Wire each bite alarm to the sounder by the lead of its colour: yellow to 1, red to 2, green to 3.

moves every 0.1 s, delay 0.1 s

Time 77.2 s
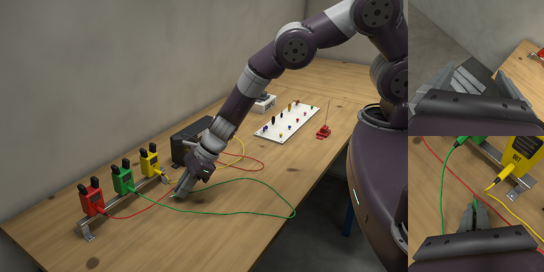C530 R480648434445582483469499595011e551545435 L504598290415553501501500600094e565502306

R533478516498506500500
R532477520496510500500e524470506 Le501498503
R529476524495514500500
R527477527495516500500
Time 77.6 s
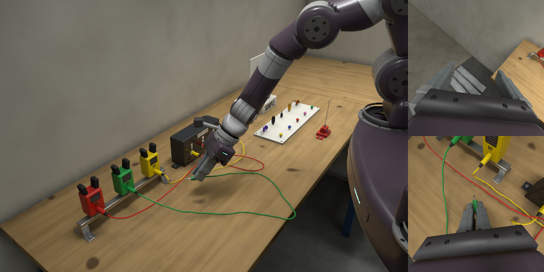C530 R493638442442581487483504598011e562534437 L504598290415553501501500600094e565502306

R526479530495516500500
R525482533495517500500
R523486536495517500500
R522491539495517501500
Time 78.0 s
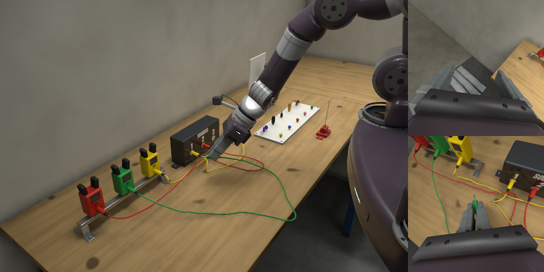C530 R504629456440580495507511599011e571526440 L504598290415553501501500600094e565502306

R522495541495517501500
R522500542495517500500
R520506542496517500500
R519513541496517501500
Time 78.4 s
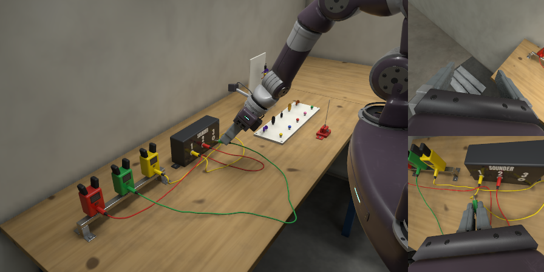C530 R513629473438579504530519594011e575525447 L504598290415553501501500600094e565502306

R517518540495517501500
R513523537495517501500
R509527534496517500500
R502526527497514500500
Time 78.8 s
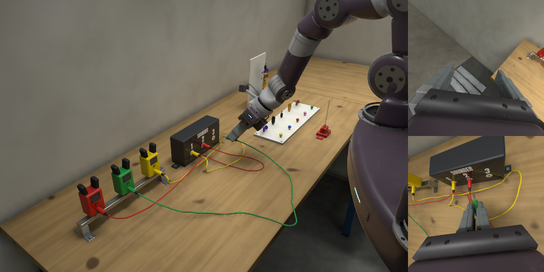C530 R518638488439579512551526582011e575533455 L504598290415553501501500600094e565502306

R496521520499509501500
R494513513500505500500
R495507508500502500500
R496503503
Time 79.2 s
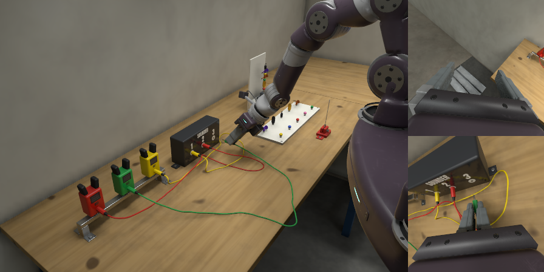C530 R516644494441579516557528577011e573539459 L504598290415553501501500600094e565502306

hold
hold
R501500500
R500500501
R496501503
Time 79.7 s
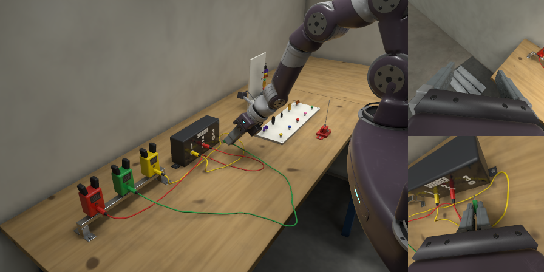C530 R516644494440579516557528577011e573539459 L504598290415553501501500600094e565502306

R492501505
R491501505
R491501506
R492501506
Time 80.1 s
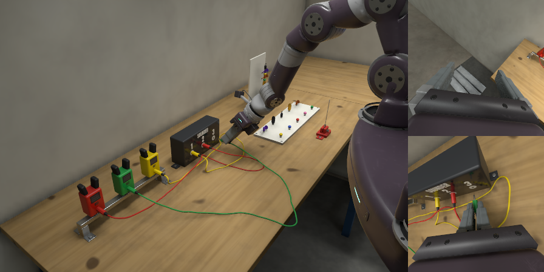C530 R513644496440579516557528577011e570540461 L504598290415553501501500600094e565502306

R494501505
R495500504
R496500503
R496500503
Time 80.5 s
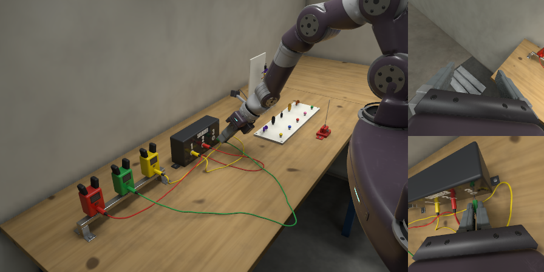C530 R510644499440579516557528577011e568541462 L504598290415553501501500600094e565502306

R496501503
hold
R498499502501501501500
hold
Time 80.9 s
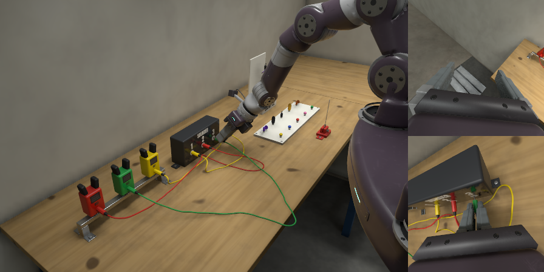C530 R509644499441579516557528577011e568541462 L504598290415553501501500600094e565502306

hold
R499499502
R498500503
R496500504
R494500505
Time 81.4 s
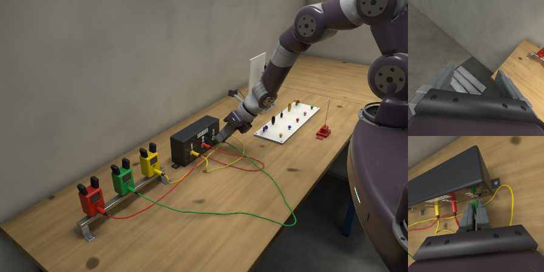C530 R508644500441579516558528577011e567541463 L504598290415553501501500600094e565502306

R494499506
R494499506
R493499507
R492499508
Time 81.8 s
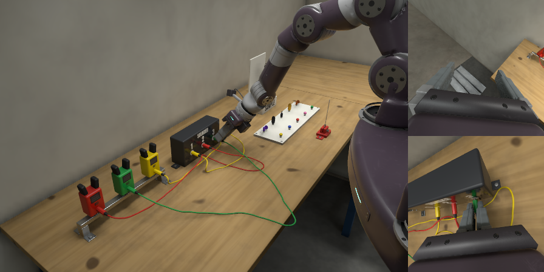C530 R507644500441580515558528577011e566541464 L505598290415553501501500600094e565502306

R491499509
hold
hold
R497499504
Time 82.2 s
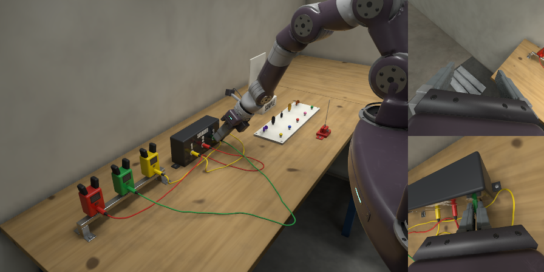C530 R507644501442580515558528577011e565541464 L505598289415553501501500600094e565502306

R500500502
R502500500
R503500499
hold
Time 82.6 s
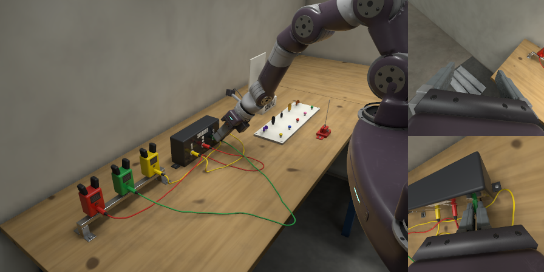C530 R507644501441579516558528577011e567542463 L504598290415553501501500600094e565502306

R503500499
hold
hold
R502500500500500500514
hold
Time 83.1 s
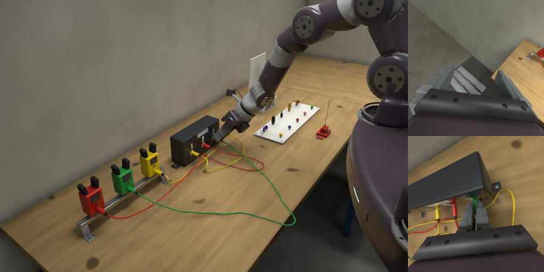C530 R507644501440579516558528577013e567542463 L504598290415553501501500600094e565502306

R501500500
hold
hold
hold
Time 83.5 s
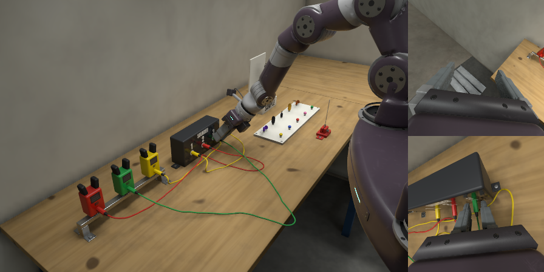C530 R507644501440579516558528577025e567542463 L504598290415553501501500600094e565502306

hold
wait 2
R504497498
R509491496
R516480492
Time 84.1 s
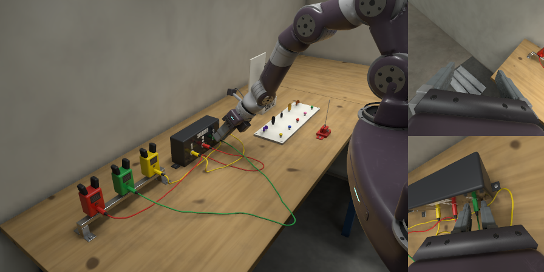C530 R509642500440579517558528577025e568539462 L504598290415553501501500600094e565502306

R522471488
R526464483
R526461480
R522465481
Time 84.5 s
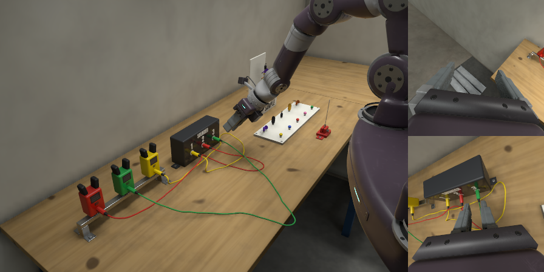C530 R518627494440578517558527577025e577525455 L504598290415553501501500600094e565502306

R517473483
R511482488
R507490493
R503497497
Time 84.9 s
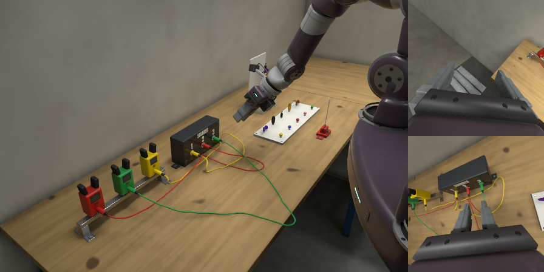C530 R524618488440578517558527577025e582516449 L504598290415553501501500600094e565502306

R501500499
hold
hold
hold
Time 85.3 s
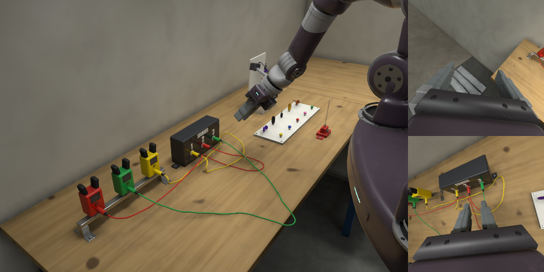C530 R524618488440579517558528577025e582515449 L504598290415553501501500600094e565502306

hold
hold
hold
hold
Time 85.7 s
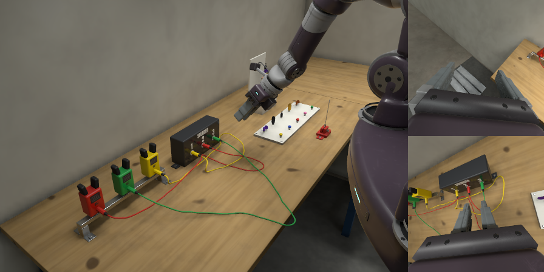C530 R524618488440579516558528577025e582515449 L504598290415553501501500600094e565502306

hold
hold
hold
hold
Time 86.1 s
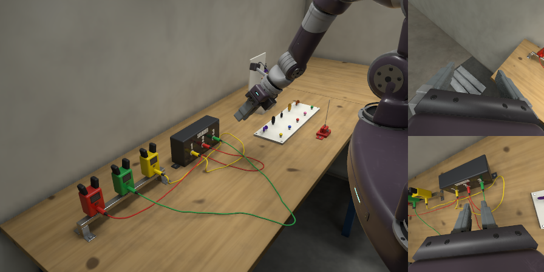C530 R524618488440579516558528577025e582515449 L504598290415553501501500600094e565502306

done
